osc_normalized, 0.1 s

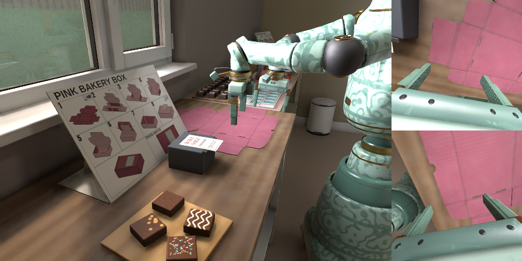R 449 1 74, 7 -2 -100, 97 -23 7, 110. L 565 235 114, -1 -7 -100, -18 -98 7, 110. Base. Camera 532 1109 425, 19 -90 -39, -98 -20 0

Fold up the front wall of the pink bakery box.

[0.000, 0.007, -0.028, 0.000, 0.000, 0.000, -0.78, 0.036, 0.027, -0.042, 0.000, 0.000, 0.000, -0.93, 0.000, 0.000, 0.000]
